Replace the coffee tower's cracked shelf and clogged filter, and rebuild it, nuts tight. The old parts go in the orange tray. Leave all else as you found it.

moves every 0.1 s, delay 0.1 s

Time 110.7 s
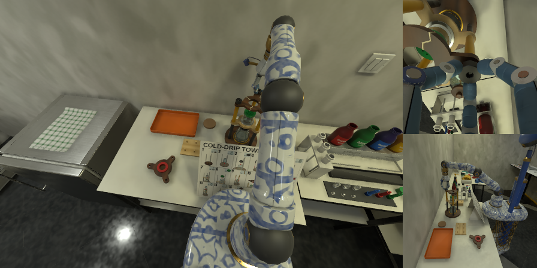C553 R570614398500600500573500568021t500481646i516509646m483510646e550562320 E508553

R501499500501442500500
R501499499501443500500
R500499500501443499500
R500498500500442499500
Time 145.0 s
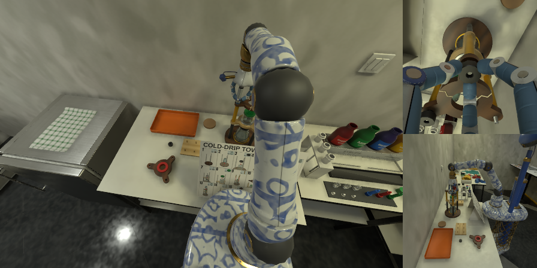C553 R544614382500600500526500597022t500481646i517509646m484509646e536544300 E508553

R501498500500443500500
R501498500500443500500
R501498500501442500500
R501498500501442500500e504499499
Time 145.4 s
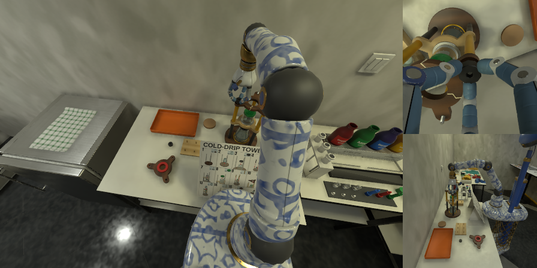C553 R544614382500600500446500584022t500481646i517509646m484509646e539544300 E508553

R501498500500443500500
R500498500500443500500
R501498500500442500500
R501498500501442500500
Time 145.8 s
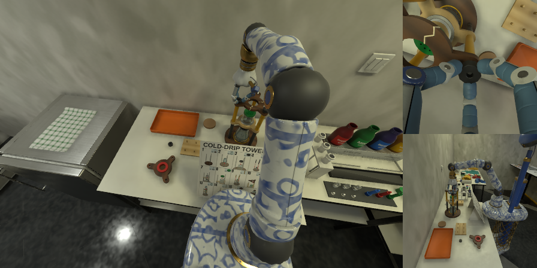C553 R544614382500600500401500517022t500481646i517509646m484509646e542544300 E508553

R500498500501442500500
R500498500501443500500
R500498500500443499500i479489488m522488487
R500498500500443499500
